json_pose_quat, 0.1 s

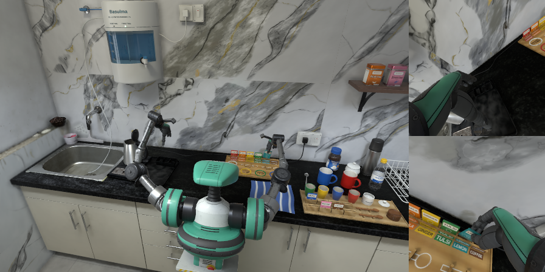R 815 -292 107, 12 17 -98, 99 -5 11, 1, tips 15 38 124, 24 54 126, 6 55 125, -10 42 58, -22 41 52. L 491 365 308, 0 0 -100, -100 0 0, 96, tips 15 12 123, 21 -106 124, 4 -106 125, -13 -107 122, -28 -104 102. Base. Camera -797 -144 1010, 88 18 -45, 20 -98 -1
{"right": {"position": [0.815, -0.292, 0.107], "rotation": [0.019, -0.719, -0.688, -0.102], "gripper": 0.001, "thumb": [0.015, 0.038, 0.124], "index": [0.024, 0.054, 0.126], "middle": [0.006, 0.055, 0.125], "ring": [-0.010, 0.042, 0.058], "little": [-0.022, 0.041, 0.052]}, "left": {"position": [0.491, 0.365, 0.308], "rotation": [0.000, -0.707, 0.707, -0.001], "gripper": 0.096, "thumb": [0.015, 0.012, 0.123], "index": [0.021, -0.106, 0.124], "middle": [0.004, -0.106, 0.125], "ring": [-0.013, -0.107, 0.122], "little": [-0.028, -0.104, 0.102]}, "base": [0.000, 0.000, 0.000]}

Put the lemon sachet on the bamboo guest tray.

{"right": {"position": [0.815, -0.292, 0.101], "rotation": [0.022, -0.714, -0.692, -0.101], "gripper": 0.000, "thumb": [0.016, 0.045, 0.122], "index": [0.023, 0.049, 0.124], "middle": [0.006, 0.052, 0.124], "ring": [-0.010, 0.042, 0.057], "little": [-0.021, 0.040, 0.053]}}
